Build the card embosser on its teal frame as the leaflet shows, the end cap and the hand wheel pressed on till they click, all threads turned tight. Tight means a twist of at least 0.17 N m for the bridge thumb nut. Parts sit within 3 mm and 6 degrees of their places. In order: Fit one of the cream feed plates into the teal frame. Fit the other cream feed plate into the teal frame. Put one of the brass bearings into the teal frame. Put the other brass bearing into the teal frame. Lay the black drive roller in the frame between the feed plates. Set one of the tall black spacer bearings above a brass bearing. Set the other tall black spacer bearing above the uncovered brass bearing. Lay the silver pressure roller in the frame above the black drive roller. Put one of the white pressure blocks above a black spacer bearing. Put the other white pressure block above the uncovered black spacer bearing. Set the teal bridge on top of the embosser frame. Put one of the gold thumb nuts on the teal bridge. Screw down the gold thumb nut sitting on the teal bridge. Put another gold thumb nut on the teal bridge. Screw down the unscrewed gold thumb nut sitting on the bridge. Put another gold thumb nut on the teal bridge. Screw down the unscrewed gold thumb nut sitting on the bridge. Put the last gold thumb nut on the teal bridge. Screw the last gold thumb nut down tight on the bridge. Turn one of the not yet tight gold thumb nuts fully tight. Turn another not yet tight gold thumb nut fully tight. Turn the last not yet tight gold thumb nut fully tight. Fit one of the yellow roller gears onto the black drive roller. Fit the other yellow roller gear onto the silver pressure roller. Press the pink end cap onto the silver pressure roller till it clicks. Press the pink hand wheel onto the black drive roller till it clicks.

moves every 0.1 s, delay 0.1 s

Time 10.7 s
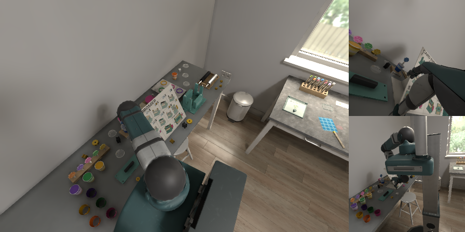C553 R455729344475588540460453578096t515488623i521606624m504606625e452632357 E438553

hold
E506500
E520500
E542501
E567501
E593501
E616502
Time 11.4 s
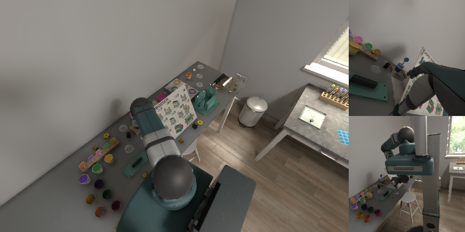C553 R471729350480588543471453583096t515488623i521606624m504606625e470632363 E446553

E637502
E654502
E668502
E677503
E682503
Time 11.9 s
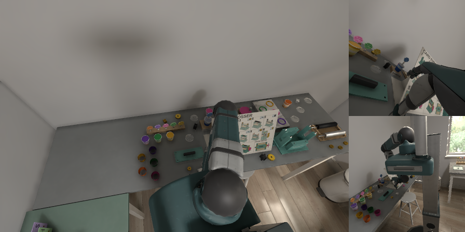C554 R556728339514588545534453582096t515488623i521606624m504606625e564632349 E487554

E682503
E677502
E668502
E654502
E637502
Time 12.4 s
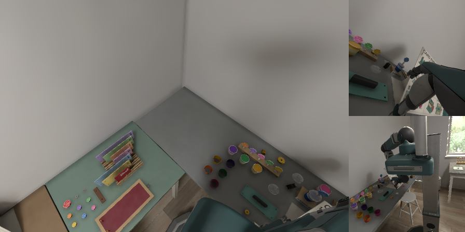C555 R620728239546588511587453512096t515488623i521606624m504606625e633632237 E547554

E615502
E591501
E565501
hold
hold
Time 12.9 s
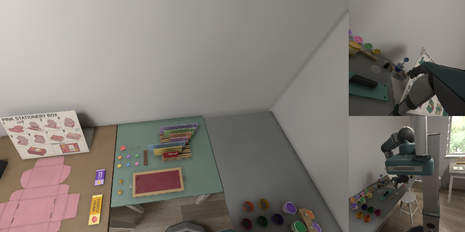C555 R606728176545588486581453466096t515488623i521606624m504606625e616632167 E578555

hold
hold
hold
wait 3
E488500
E467501
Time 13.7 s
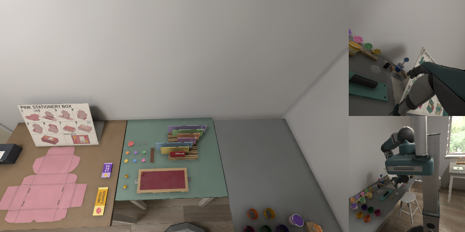C555 R604728172545588484580453463096t515488623i521606624m504606625e613632163 E580555

E439502
E409503
E382503
E360504
E343504
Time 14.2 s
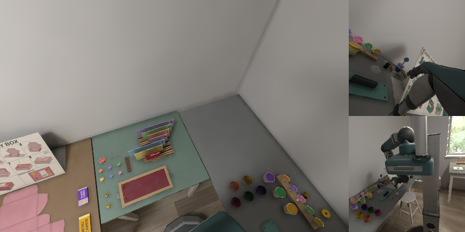C556 R619728218547588503588453498096t515488623i521606624m504606625e632632214 E556556

E333505
E328505
E331505
E341504
E357504
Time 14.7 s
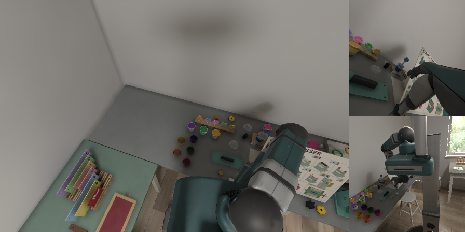C557 R587727317528588539558453567096t515488623i521606624m504606625e597631324 E506557

E379503
E406503
E437502
hold
hold
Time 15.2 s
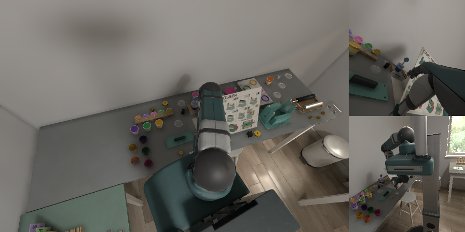C558 R528727351502588547513453587096t515488623i521606624m504606625e533631363 E473558

hold
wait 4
Rm500499500
Ri498500500m500488501
Ri496500500m500457488
Ri495500500m501442464
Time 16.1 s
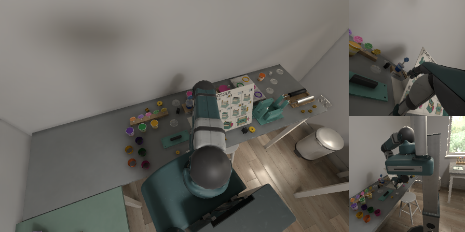C558 R526727352502588547511453587096t515488623i521606624m504603626e531631363 E472558

Rm502458455
Ri498500500m502481466
Rm501496486
Rm500498493
Rm500500495
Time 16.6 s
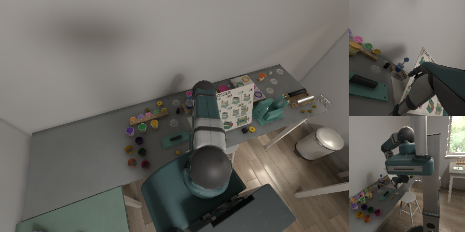C558 R526727352502588547511453587071t515488623i516605624m506544579e531631363 E472558

R500497503
R500490510
R500484515
R501481518
R500481518500499500500
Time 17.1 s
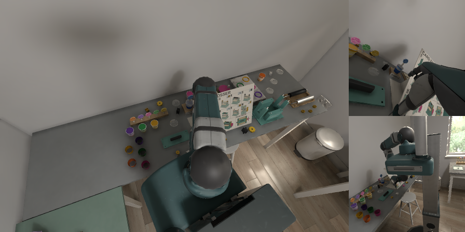C558 R526724355501588547511453587072t515488623i516605624m506544574e531625365 E472558

R500482518499499499500
R499483519498497497500
R497483520496495494500
R494486520493492491500
R490490519490488487500
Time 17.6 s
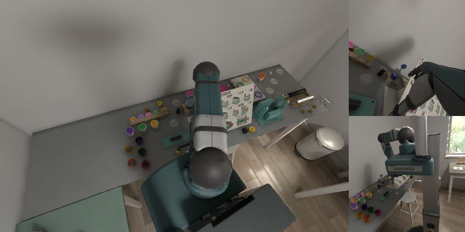C558 R525714365503590544505455589072t515488623i516606624m506544574e529606365 E472558

R488494519488485485500
R487496521488484484500
R488496523490485486500
R490496524492489490500
R492496525494492493500
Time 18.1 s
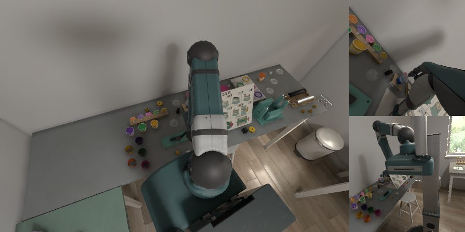C558 R520711377519594529470478593072t515488623i516606624m506544574e521580360 E472558

R494495526496494495500
R494495526497495496500
R494495525497495496500
R495496525497496496500
R495496525497496497500
